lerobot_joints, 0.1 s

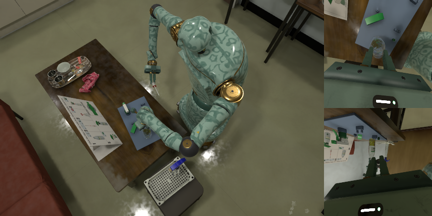R joints 13 82 -57 114 9 37 -14, 357 -246 625, 41 85 -32, -90 32 -31, 11. L joints 103 26 -99 99 -123 82 -26, 550 54 688, 5 -16 -99, -97 -23 -1, 27. Torso joints 122. Base. Camera 632 549 1866, -17 -42 -89, -89 45 -4
{"right_j1.pos": 13.3, "right_j2.pos": 81.9, "right_j3.pos": -57.4, "right_j4.pos": 114.4, "right_j5.pos": 9.4, "right_j6.pos": 36.9, "right_j7.pos": -14.1, "right_grip.pos": 10, "left_j1.pos": 103.2, "left_j2.pos": 25.8, "left_j3.pos": -98.9, "left_j4.pos": 99.0, "left_j5.pos": -122.8, "left_j6.pos": 82.4, "left_j7.pos": -25.7, "left_grip.pos": 25, "t1.pos": 121.9, "forward.pos": 0.0, "left.pos": 0.0, "turn_left.pos": 0.0}

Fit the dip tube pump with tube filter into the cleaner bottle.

{"right_j1.pos": 16.7, "right_j2.pos": 77.4, "right_j3.pos": -56.4, "right_j4.pos": 111.6, "right_j5.pos": 5.1, "right_j6.pos": 34.2, "right_j7.pos": -14.5, "right_grip.pos": 0, "left_j1.pos": 102.9, "left_j2.pos": 25.8, "left_j3.pos": -99.0, "left_j4.pos": 98.9, "left_j5.pos": -122.9, "left_j6.pos": 82.1, "left_j7.pos": -25.7, "left_grip.pos": 16, "t1.pos": 122.0, "forward.pos": 0.0, "left.pos": 0.0, "turn_left.pos": 0.0}
